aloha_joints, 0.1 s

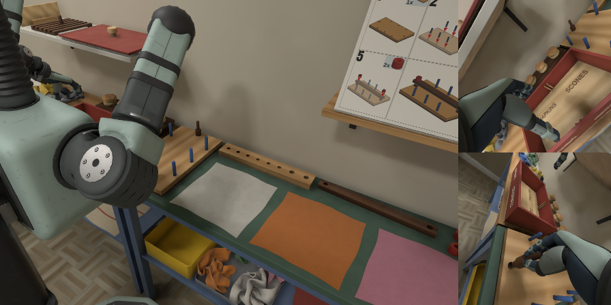R joints 128 -11 44 122 12 25 -24, 352 98 102, 0 2 -100, 58 82 1, 3, tips 12 30 104, 20 44 106, 5 47 105, -8 36 47. L joints 147 9 -66 131 -57 1 -45, 361 423 208, 0 0 -100, -100 0 0, 81, tips 13 10 103, 18 -89 104, 3 -89 105, -11 -90 102. Torso joints 722. Base. Camera -156 -570 694, 69 44 -58, 55 -84 2
[2.567, 0.155, -1.159, 2.281, -0.998, 0.020, -0.786, 1.00, 0.013, 0.010, 0.103, 0.018, -0.089, 0.104, 0.003, -0.089, 0.105, -0.011, -0.090, 0.102, 2.241, -0.198, 0.770, 2.130, 0.217, 0.432, -0.421, 0.04, 0.012, 0.030, 0.104, 0.020, 0.044, 0.106, 0.005, 0.047, 0.105, -0.008, 0.036, 0.047, 0.722, 0.000, 0.000, 0.000]

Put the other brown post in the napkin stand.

[2.567, 0.155, -1.159, 2.281, -0.998, 0.020, -0.786, 1.00, 0.013, 0.010, 0.103, 0.018, -0.089, 0.104, 0.003, -0.089, 0.105, -0.011, -0.090, 0.102, 2.214, -0.181, 0.751, 2.128, 0.186, 0.447, -0.452, 0.00, 0.015, 0.042, 0.100, 0.018, 0.035, 0.102, 0.005, 0.041, 0.102, -0.008, 0.035, 0.048, 0.722, 0.000, 0.000, 0.000]
